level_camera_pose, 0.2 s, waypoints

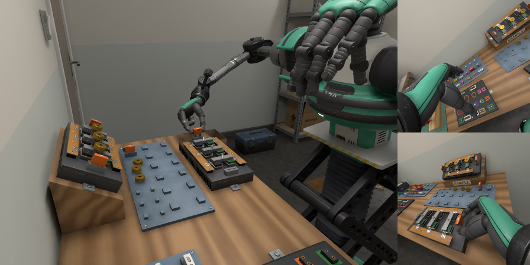R -10 319 811, 33 59 -74, -92 1 -40, 14, tips 14 26 124, 15 66 126, 7 44 65, -10 42 57, -21 41 52. L 180 68 356, 0 100 0, 92 0 39, 96, tips 15 12 123, 21 -106 124, 4 -106 125, -13 -107 122, -28 -104 102. Base. Camera 387, 0 38 93, 100 0 0
R498580453533559426408501460014t500500500i500500500m500500500r500500500l500500500 L545517339500600500592500539096t500500500i500500500m500500500r500500500l500500500 B500500500

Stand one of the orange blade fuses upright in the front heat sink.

R498580453532559426408501461000t501506499i501494499 B500501500
